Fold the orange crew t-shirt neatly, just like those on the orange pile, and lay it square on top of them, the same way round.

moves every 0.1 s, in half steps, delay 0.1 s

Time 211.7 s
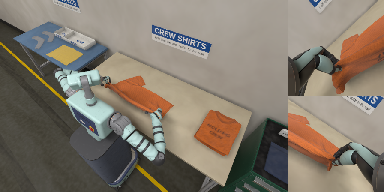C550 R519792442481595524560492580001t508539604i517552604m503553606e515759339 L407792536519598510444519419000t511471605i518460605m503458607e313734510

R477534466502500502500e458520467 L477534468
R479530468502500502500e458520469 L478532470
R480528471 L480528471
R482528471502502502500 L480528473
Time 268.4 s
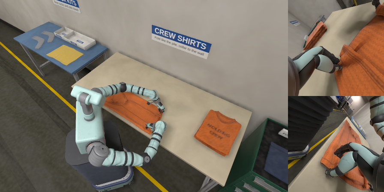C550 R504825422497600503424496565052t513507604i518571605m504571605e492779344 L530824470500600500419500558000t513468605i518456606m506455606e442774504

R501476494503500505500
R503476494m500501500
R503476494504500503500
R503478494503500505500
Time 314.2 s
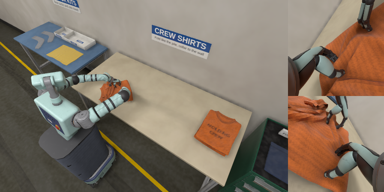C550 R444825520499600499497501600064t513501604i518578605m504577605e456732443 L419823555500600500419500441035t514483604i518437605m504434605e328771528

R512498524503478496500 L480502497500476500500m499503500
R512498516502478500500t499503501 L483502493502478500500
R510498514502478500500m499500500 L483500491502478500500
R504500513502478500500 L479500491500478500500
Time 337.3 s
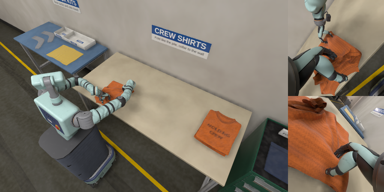C550 R443824534501600500430501572048t513508605i518569606m503568605e445759451 L403803491488598487435482426064t513499604i518422605m504422606e335770524

L532500557
L528500553500502500500
L525502548
L522502542500500500500
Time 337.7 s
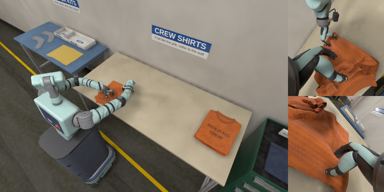C550 R443824534501600500430501572048t513508605i518569606m503568605e445759451 L410804503486598485435480427064t513499604i518422605m504422606e334771524

L521504536
L518506527498500500500
L513510522498500502500
L511516518498500502500
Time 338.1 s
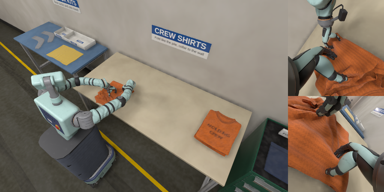C550 R443824534501600500430501572048t513508605i518569606m503568605e445759451 L415806511486598484435479427064t513499604i518422605m504422606e335771523

L512524516498500502500
L506528511
L503528505500500500500
L500528500
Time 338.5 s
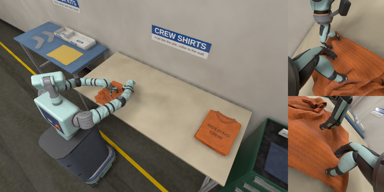C550 R443824534501600500430501572048t513508605i518569606m503568605e445759451 L417811515484597482435476427064t513499604i518422605m504422606e337773521

L497526495500500500500
L493522493
L491518491
L490514488
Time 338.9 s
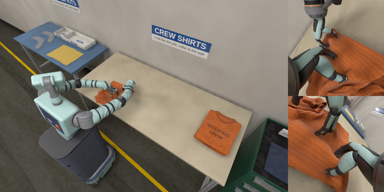C550 R443824534501600500430501572048t513508605i518569606m503568605e445759451 L417817514484597482435476428064t513499604i518422605m504422606e336776520

L488508484
L485504479
L483502477
L483500477
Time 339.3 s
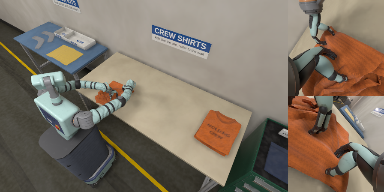C550 R443824534501600500430501572048t513508605i518569606m503568605e445759451 L415820511484597483435476428064t513499604i518422605m504422606e334778520

L482500475
L480500473
L480498471
L481498469
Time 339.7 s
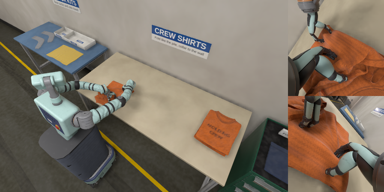C550 R443824534501600500430501572048t513508605i518569606m503568605e445759451 L411821505484597483435476427064t513499604i518422605m504422606e332780520

L481498469
L478498470
L478500470
L480498471
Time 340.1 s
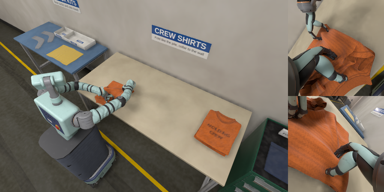C550 R443824534501600500430501572048t513508605i518569606m503568605e445759451 L406821499484597483435476427064t513499604i518422605m504422606e330782520

L480498471
L480498471
L480498471
L480500471m499501499e495512493
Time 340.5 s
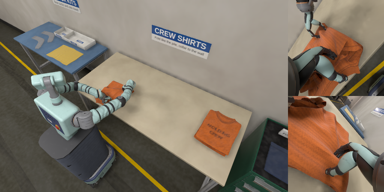C550 R443824534501600500430501572048t513508605i518569606m503568605e445759451 L402821492484597483435477427064t513499604i518422605m504422606e329783519

L482500473
L482498473
L482498471
L482498473
